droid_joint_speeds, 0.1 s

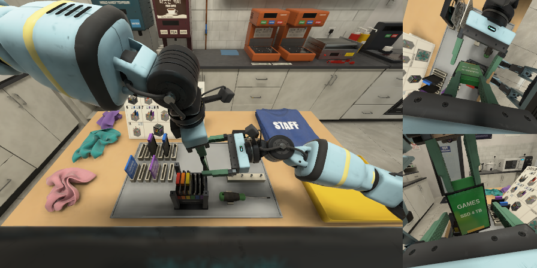R joints 64 49 -71 120 -54 27 -73, 368 -13 229, 1 98 -18, 99 2 16, 100. L joints 130 21 -102 118 -78 67 16, 360 3 292, 18 -17 -97, -97 -20 -15, 39. Torso joints 501. Base. Head 0 46. Camera 116 0 587, 69 0 -72, 0 -100 0

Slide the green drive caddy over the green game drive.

[0.00, 0.00, -0.03, 0.03, -0.04, -0.04, 0.03, 0.09, 0.06, 0.02, -0.09, 0.04, -0.01, -0.13, 1.70, 0.73, 0.000, 0.000, 0.000, 0.00, 0.00, 0.00]
